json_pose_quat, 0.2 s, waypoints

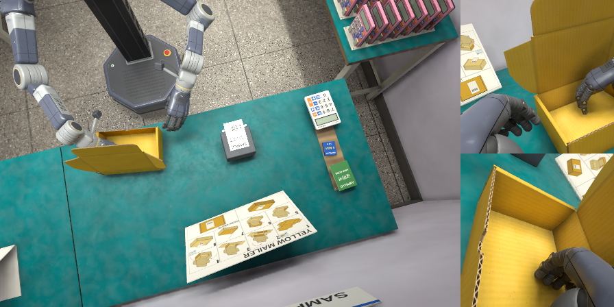R 678 -35 797, 1 0 -100, 62 79 1, 71, tips 15 3 125, 20 89 125, 4 88 125, -13 90 122, -28 91 108. L 606 184 903, 5 -52 -85, -95 24 -20, 71, tips 15 -4 124, 21 -89 125, 4 -89 125, -13 -90 122, -28 -91 108. Base. Camera 1005 338 1937, -19 4 -98, 25 97 0
{"right": {"position": [0.678, -0.035, 0.797], "rotation": [0.006, 0.325, 0.946, 0.001], "gripper": 0.071, "thumb": [0.015, 0.003, 0.125], "index": [0.020, 0.089, 0.125], "middle": [0.004, 0.088, 0.125], "ring": [-0.013, 0.090, 0.122], "little": [-0.028, 0.091, 0.108]}, "left": {"position": [0.606, 0.184, 0.903], "rotation": [0.140, 0.570, -0.775, 0.234], "gripper": 0.071, "thumb": [0.015, -0.004, 0.124], "index": [0.021, -0.089, 0.125], "middle": [0.004, -0.089, 0.125], "ring": [-0.013, -0.090, 0.122], "little": [-0.028, -0.091, 0.108]}, "base": [0.000, 0.000, 0.000]}

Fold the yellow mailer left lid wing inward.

{"right": {"position": [0.676, -0.037, 0.785], "rotation": [-0.001, 0.327, 0.945, -0.007], "gripper": 0.068, "thumb": [0.015, 0.007, 0.125], "index": [0.021, 0.089, 0.125], "middle": [0.004, 0.090, 0.127]}, "left": {"position": [0.626, 0.187, 0.912], "rotation": [0.182, 0.607, -0.725, 0.268], "index": [0.021, -0.090, 0.125], "middle": [0.004, -0.090, 0.125], "little": [-0.027, -0.092, 0.109]}, "base": [0.000, 0.000, -0.001]}
